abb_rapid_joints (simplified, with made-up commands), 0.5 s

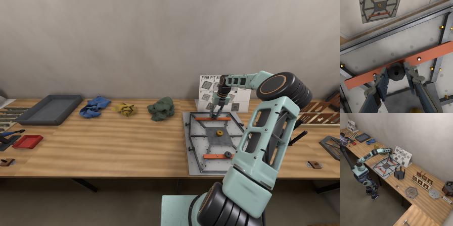R joints 41 55 40 73 -35 64 -172, 606 -195 921, 0 0 -100, -11 -99 0, 34. Torso joints 371. Base. Camera 3 135 1512, 73 0 -69, 0 -100 0
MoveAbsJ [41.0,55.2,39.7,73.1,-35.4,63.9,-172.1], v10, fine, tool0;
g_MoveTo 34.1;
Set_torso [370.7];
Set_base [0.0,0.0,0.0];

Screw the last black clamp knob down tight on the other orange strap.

MoveAbsJ [39.5,54.8,36.8,73.1,-33.2,62.7,-160.8], v30, fine, tool0;
g_MoveTo 0.0;
Set_base [0.0,0.2,0.0];
